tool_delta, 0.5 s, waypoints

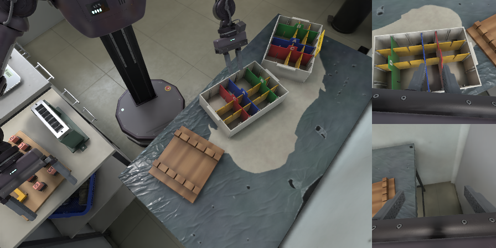R -370 536 48, 55 63 -55, -71 1 -70, 110. L 155 641 521, 25 75 -61, -93 2 -36, 30. Base. Camera 825, -5 91 41, 100 5 0

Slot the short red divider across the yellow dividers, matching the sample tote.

R500500501500500500500 L492486458490487510500 B500500500
